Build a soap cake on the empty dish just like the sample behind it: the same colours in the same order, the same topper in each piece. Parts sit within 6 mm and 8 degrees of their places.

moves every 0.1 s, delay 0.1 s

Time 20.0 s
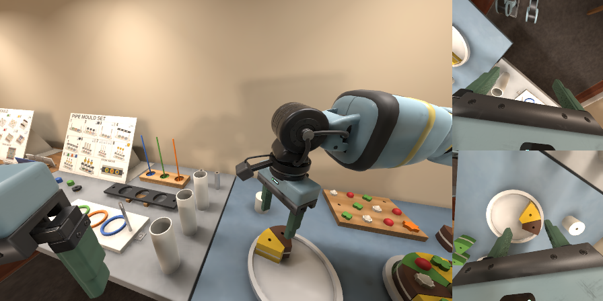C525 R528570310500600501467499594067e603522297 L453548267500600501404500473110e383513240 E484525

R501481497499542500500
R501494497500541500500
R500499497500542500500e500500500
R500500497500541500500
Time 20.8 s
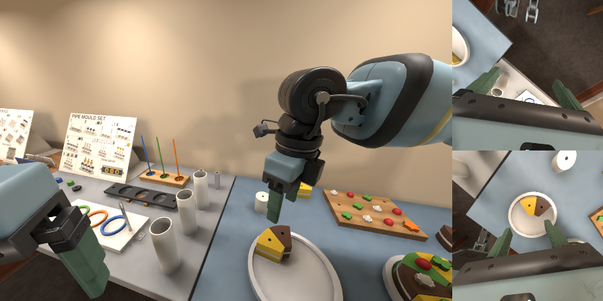C525 R528560307500600500576500565067e603518295 L453548267500600500404500473110e383513240 E484525

R500500500500508500500
hold
R500500500500500500500
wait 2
B499501494
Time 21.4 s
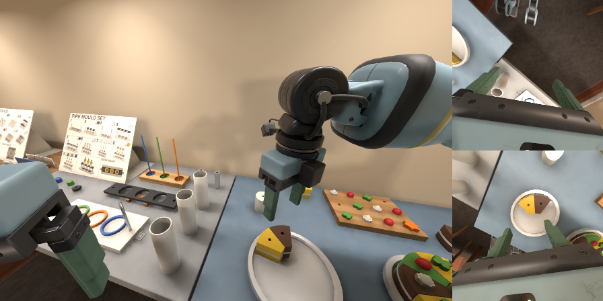C525 R528560307500600500585500552067e603519296 L453548267500600500404500473110e383513240 E484525

B498503482
B496505469
B495508458
B494510448
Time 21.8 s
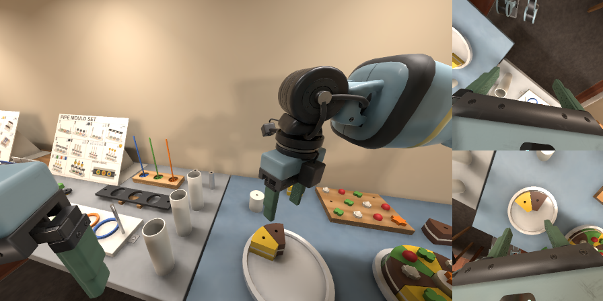C525 R528560307500600500585500552067e603519296 L453548267500600500404500473110e383513240 E484525

B493511438
B492512431
B491513425
B491514423
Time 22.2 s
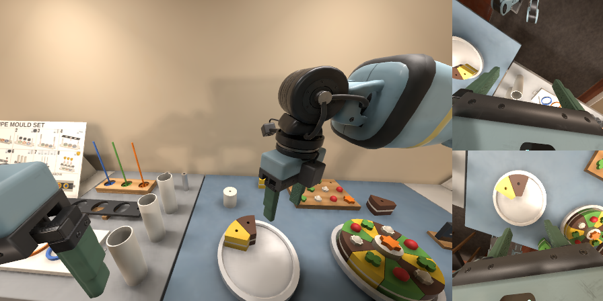C525 R528560307500600500585500552067e603519296 L453548267500600500404500473110e383513240 E484525

B491514422
B492514423
R500500500 B492514427
B492512433
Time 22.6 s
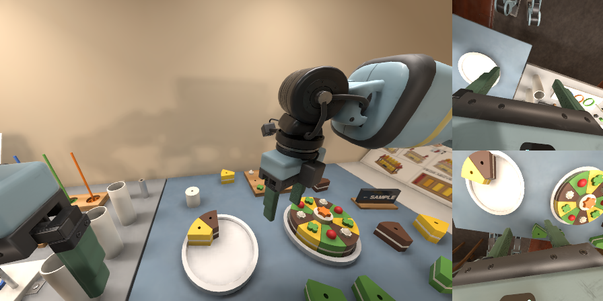C525 R528560307500600500585500552067e603519296 L453548267500600500404500473110e383513240 E484525

B493511440
B494509449
B496507459
B497505471
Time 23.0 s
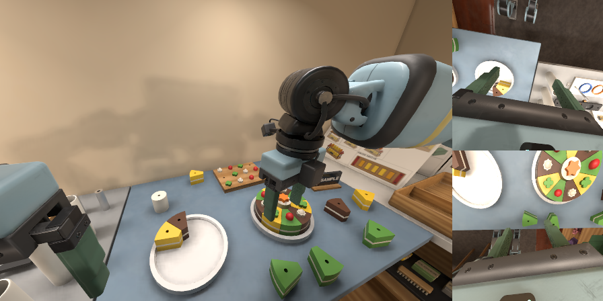C525 R528560307500600500585500552067e603519296 L453548267500600500404500473110e383513240 E484525

B498503484
hold
hold
hold
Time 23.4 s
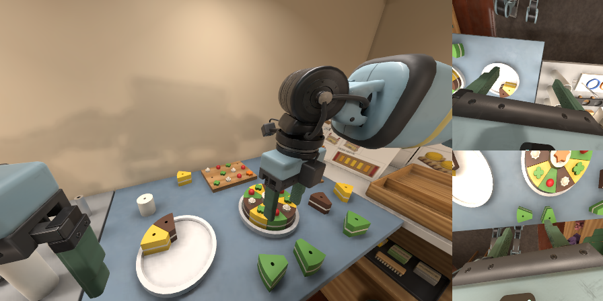C525 R529560307500600500585500552067e603519296 L453548267500600500404500473110e383513240 E484525

hold
hold
R507500502500500500504
R517500506
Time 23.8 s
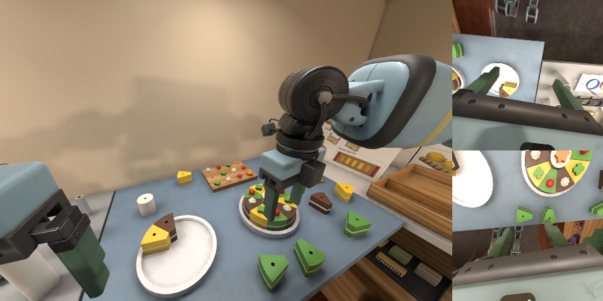C525 R529560307500600500585500552067e603519296 L453548267500600500404500473110e383513240 E484525

R532501511
R545504515
R554513517
R558521518e539526474
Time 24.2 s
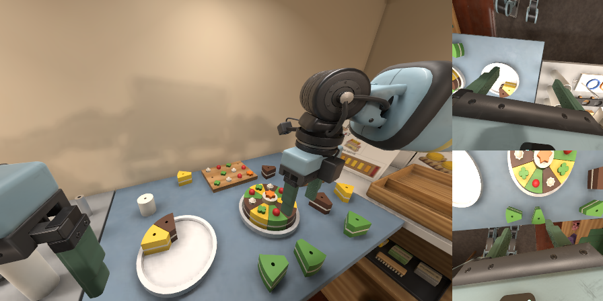C525 R541561311500600500585501552071e613524291 L453548267500600500404500473110e383513240 E484525

R559528519e536527472
R558531520e533529471
R559534520501500499500e528527471
R559534519
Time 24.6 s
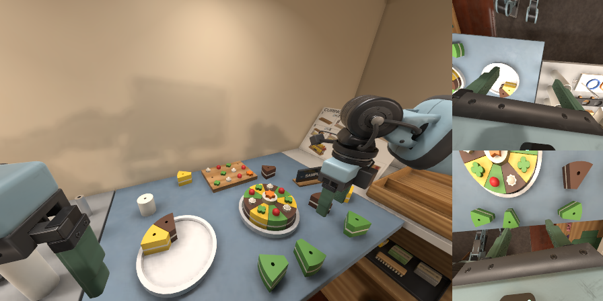C525 R566572319499600500585501552071e629536279 L453548267500600501404500473110e383513240 E484525

R556531518
R551528516
R537519512
R523510508
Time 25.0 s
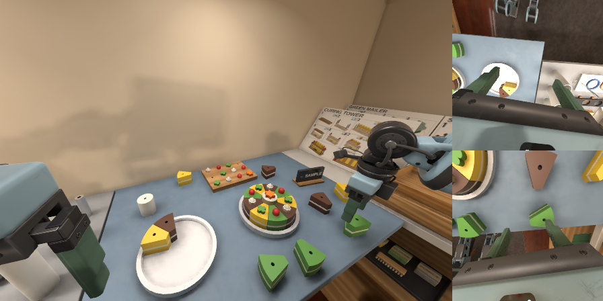C525 R589585326499600500585501552071e637546268 L453548267500600500404500473110e383513240 E484525

R510503504
R503501502
hold
hold
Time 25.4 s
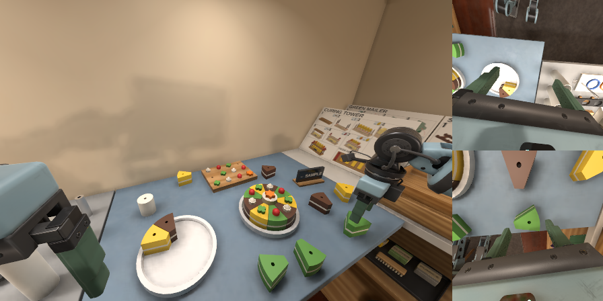C525 R596588328499600500585500552071e639547266 L453548267500600500404500473110e383513240 E484525

hold
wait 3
R499506498
R499512497
R500516498
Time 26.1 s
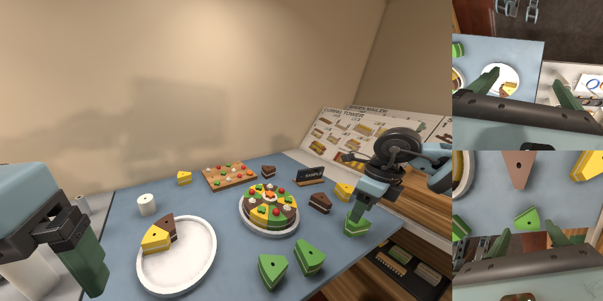C525 R595589328500600500585500552071e639547266 L453548267500600500404500473110e383513240 E484525

R500517500
R500515500
R500512500500499500482
R500507499
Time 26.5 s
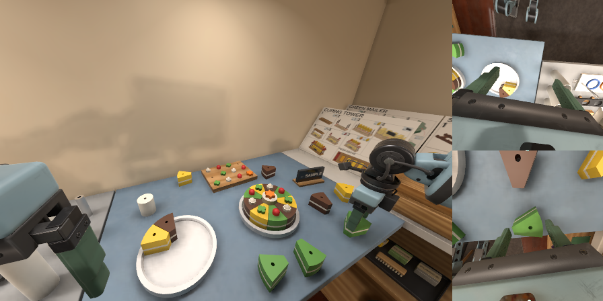C525 R595596328500600500585500552071e639548265 L453548267500600500404500473110e383513240 E484525

R500503500
R500501500
hold
R500501500500500500493
R500501500500501500504
hold
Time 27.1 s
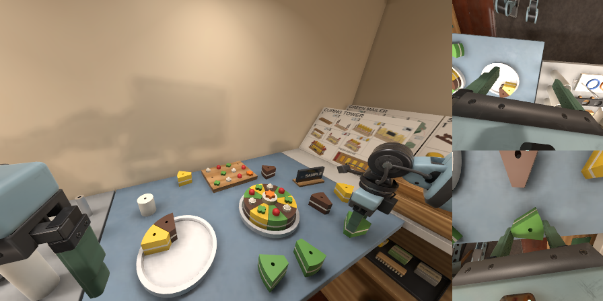C525 R595598327500600500585500553059e639549265 L453548267500600500404500473110e383513240 E484525

R500501500500500500500
hold
hold
R500489500
R497476500500499500500
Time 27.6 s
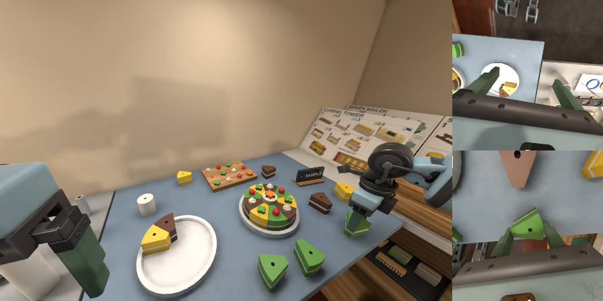C525 R595597327500600500585500552059e639549265 L453548267500600500404500473110e383513240 E484525

R484459501500496500500
R469450501500493500500e487481521
R452454501500489500500e480475530
R439465500500485500500e473472535
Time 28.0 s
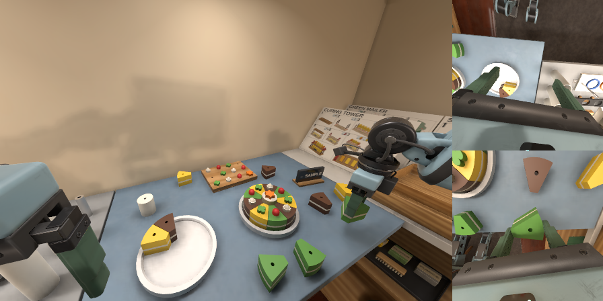C525 R586580328500600500581500559059e636545270 L453548267500600500404500473110e383513240 E484525

R433482500500483500500
R431493500500483500500
R431500500500484500500
R431501500500484501500
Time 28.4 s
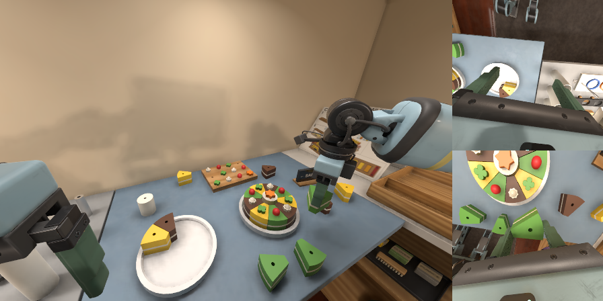C525 R558572328501600500564499577059e623534285 L453547267500600500404500473110e383512240 E484525

R431500501500483501500e453486532
R432500501500483501500e449486529
R431501500500483500500e445488526
R432501500500484500500e441492523
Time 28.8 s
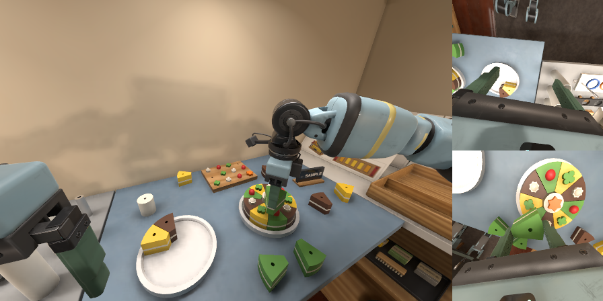C525 R529573328500600500543500590059e603528300 L453548267500600500404500473110e383513240 E484525

R433500501500484501500e441495518
R432500501501483501500e438497514
R433500500501483500500e437499509
R432501500501483500500e434500504
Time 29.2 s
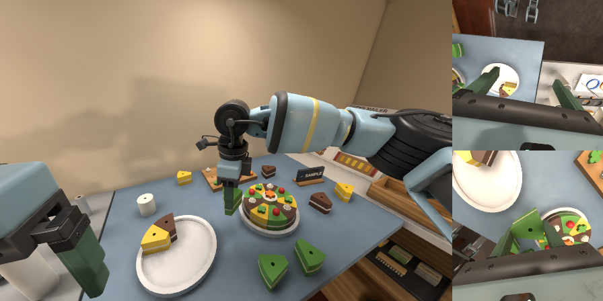C525 R500573329500600500520500598059e577526308 L453548267500600500404500473110e383513240 E484525

R434510501500484501500
R439517501500485501500
R455518501501489501500
R472513501501493500500
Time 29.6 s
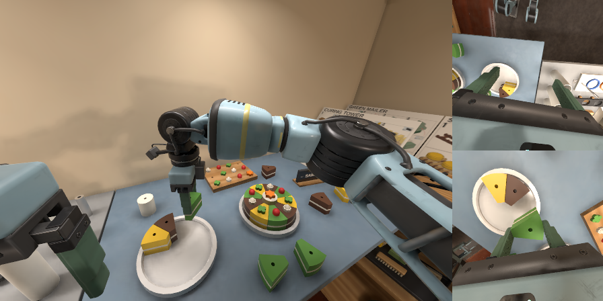C525 R473578328500600499497501600059e549528309 L453548267500600500404500473110e383513240 E484525

R488506502
hold
R500500501500500501500
hold
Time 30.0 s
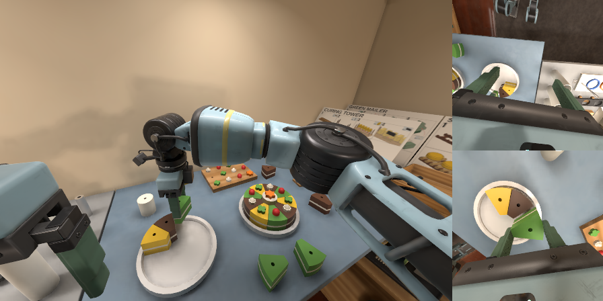C525 R468580329500600500493500600059e541531307 L453548267500600500404500473110e383513240 E484525

hold
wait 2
R501503500500499500500
R502508500
R501513499
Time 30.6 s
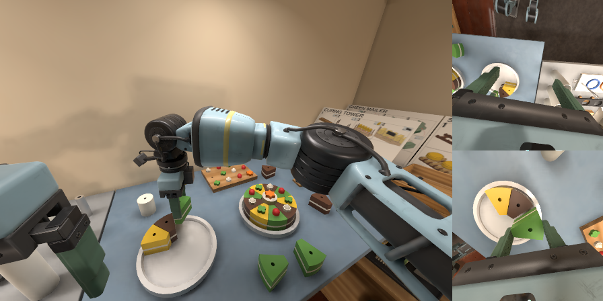C525 R468581329500600500492500600059e542531308 L453548267500600500404500473110e383513240 E484525

R500515498
R500516497
R500516498
R500517499
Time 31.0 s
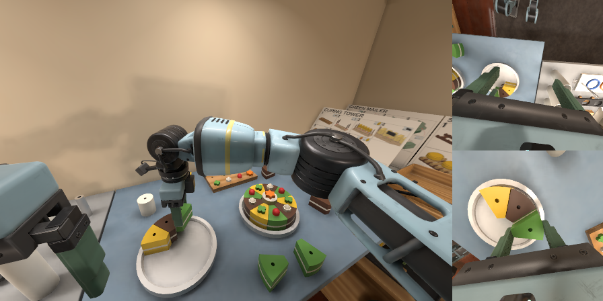C525 R468588328500600500492500600059e542534309 L453548267500600500404500473110e383513240 E484525

R500516500
R500512500
R500507500
hold
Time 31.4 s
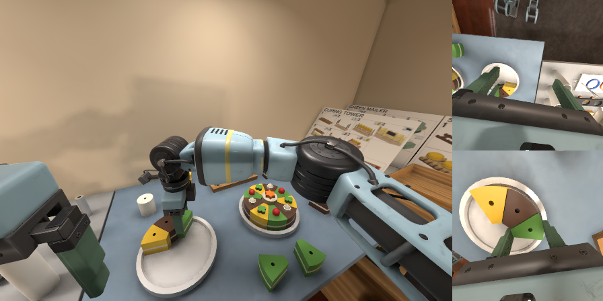C525 R468594328500600500492500600059e543537309 L453548267500600500404500473110e383513240 E484525

hold
hold
R500501500500500500510
R500501500500500500508
hold
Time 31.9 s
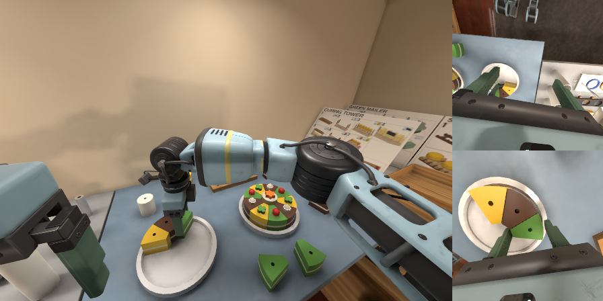C525 R468594328500600500492500600069e543538309 L453548267500600500404500473110e383513240 E484525

hold
R500494500
R501483500
R508472502
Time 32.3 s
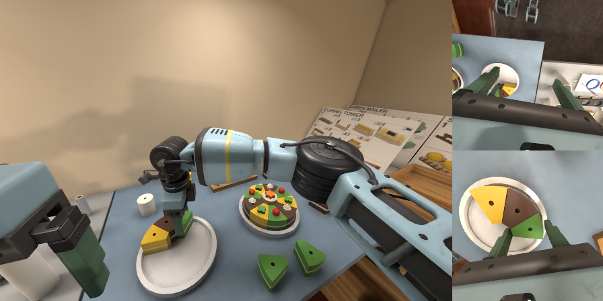C525 R468593328500600500492500600067e543538309 L453548267500600500404500473110e383513240 E484525

R519466505500502500500
R535471509500504500504e532481502
R551485513500505500500
R561496516500506500500
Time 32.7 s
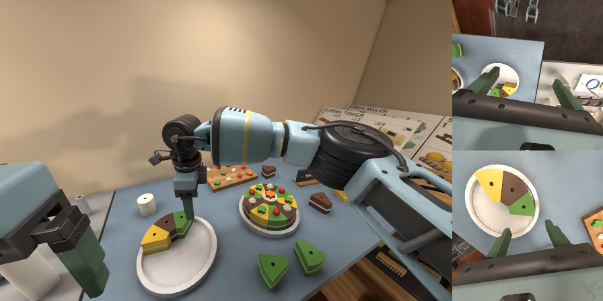C525 R479580331500600500496500600071e550531310 L453548267500600500404500473110e383513240 E484525

R564500517500506499500
R564500517500506499500
R564500516499506500500
R564500516499506500500e550502490
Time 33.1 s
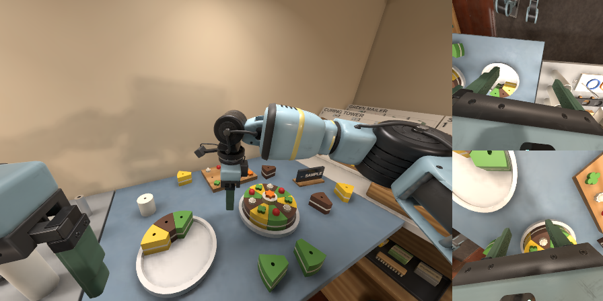C525 R506580337500600501505499600071e575531310 L453548267500600500404500473110e383513240 E484525

R565500517500507499500
R564500516500507499500
R564500516500506500500
R564500517500506500500
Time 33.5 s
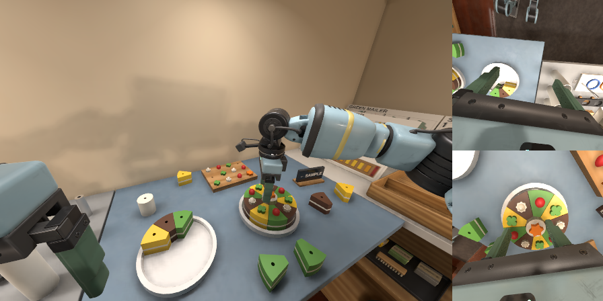C525 R534580344500600500514500599071e596532304 L453547267500600500404500473110e383513240 E484525

R564500517500506499500e534503481
R564500516500506499500
R564499516500507499500
R565500516500507499500
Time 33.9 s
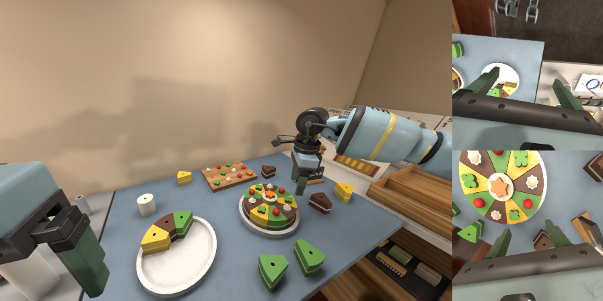C525 R561580351500600500523500597071e611535296 L453548267500600500404500473110e383513240 E484525

R565500517500506500500
R565501517500506500500
R564501517501506499500e511503491
R562507516501506499500e508501493
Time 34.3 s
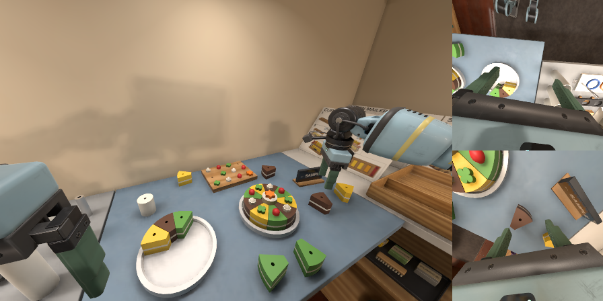C525 R589580358499600500532500595071e620539290 L453548267500600500404500473110e383513240 E484525

R560516515500506499500
R550520512500505499500
R535516509500504499500
R519509506
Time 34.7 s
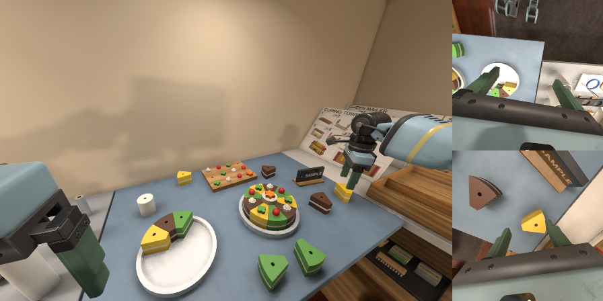C525 R612587363500600499540501592071e622540288 L453548267500600500404500473110e383513240 E484525

R507503503
hold
hold
hold
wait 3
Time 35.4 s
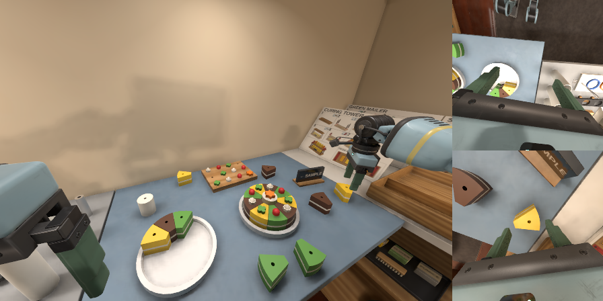C525 R615588364500600500541500591071e622541289 L453548267500600500404500473110e383513240 E484525

R499506499
R499513499
R500517499
R500517500
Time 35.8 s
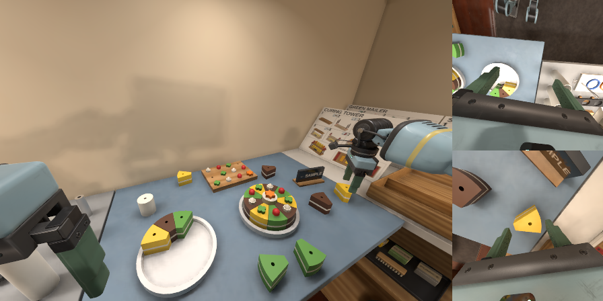C525 R615592364500600500541500591071e622542288 L453548267500600500404500473110e383513240 E484525

R500515500
R500511500501500500482
R500507499
R500503500
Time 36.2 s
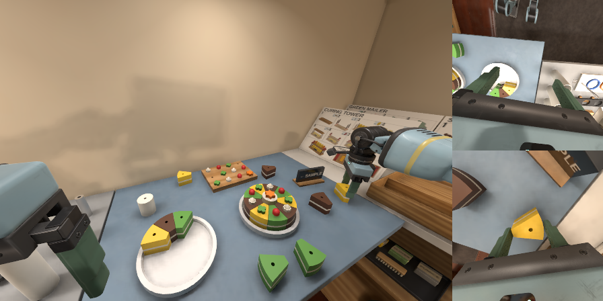C525 R615597364500600500541499591059e623544288 L453548267500600500404500473110e383513240 E484525

hold
hold
R499491500500500500493
R496477499500500500504
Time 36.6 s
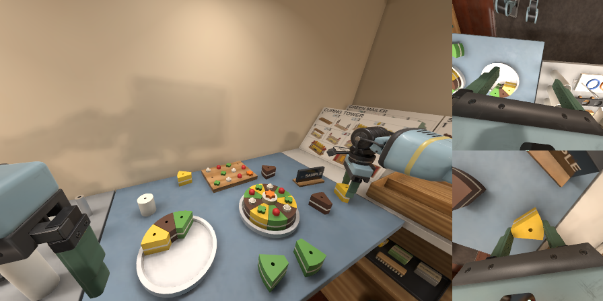C525 R615597364501600500541500591059e623545288 L453548267500600500404500473110e383513240 E484525

R485459496500501501500
R470450492
R453453488500502500500e494481503
R441465484500503500500e493484504
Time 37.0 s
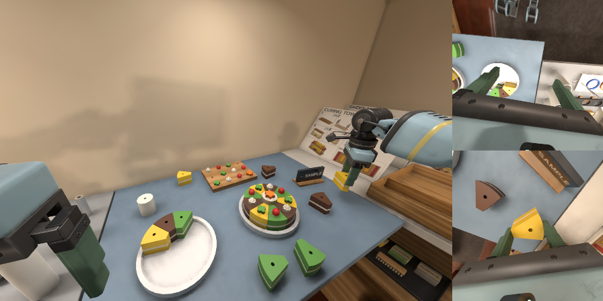C525 R606580362500600501542499591059e623540288 L453548267500600500404500473110e383513240 E484525

R435481482499503500500e492489504
R434494481499502501500e489494509
R434500481499503501500e486495511
R434501481500503501500e482494514
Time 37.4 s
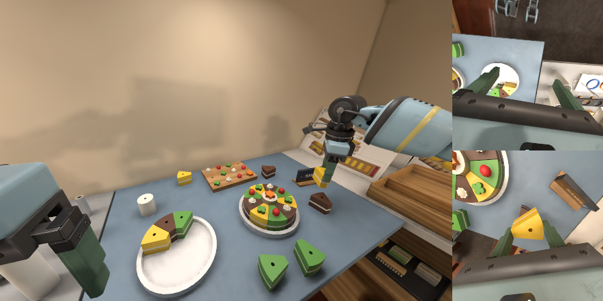C525 R579573354500600500546500589059e619535290 L453548267500600500404500473110e383513240 E484525

R433501481500503501500e478493516
R434501481e474491517
R433500481499502501500
R434500481499503500500
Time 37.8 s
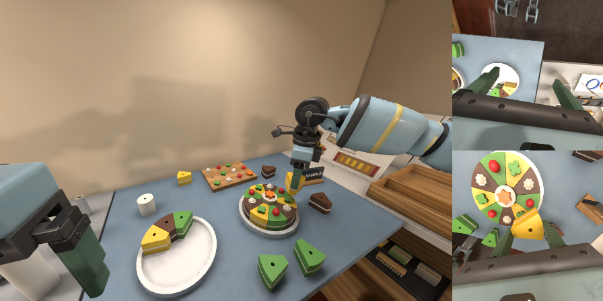C525 R551573346500600500549500587059e610532296 L453548267500600500404500473110e383513240 E484525

R434500481500503500500
R435500482500503501500e459491516
R435500481500503501500e455490514
R435500481500503501500e451490512
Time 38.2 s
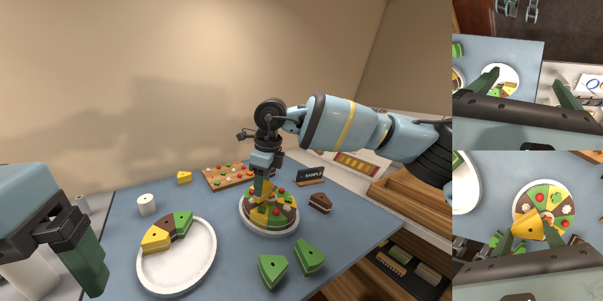C525 R523573338500600500553500585059e593528304 L453548267500600500404500473110e383513240 E484525

R434500481500503500500
R435501482
R437509482500502500500
R442516483500503501500
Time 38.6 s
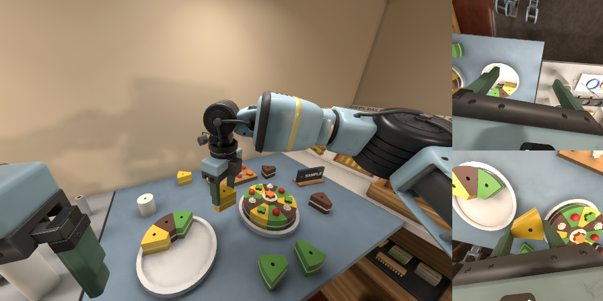C525 R495574331501600500556500583059e571525309 L453548267500600500404500473110e383513240 E484525

R456517487
R472512492
R487506497
hold
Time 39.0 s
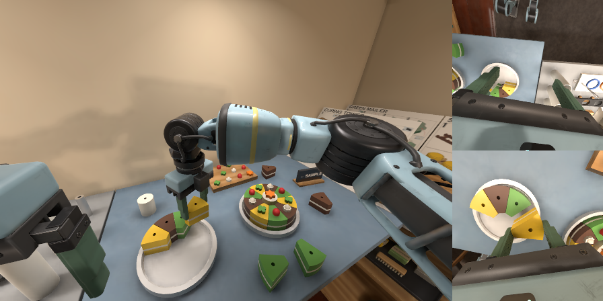C525 R478580326500600500558500581059e554528309 L453548267500600500404500473110e383513240 E484525

hold
hold
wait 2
R500500500500501500500
hold
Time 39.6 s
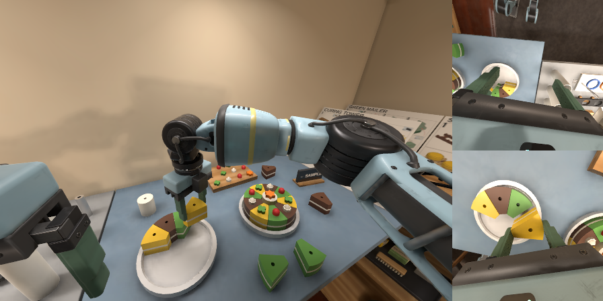C525 R478580326500600500558500581059e553528309 L453548267500600500404500473110e383513240 E484525

hold
R500503500
R500508500
R500512499
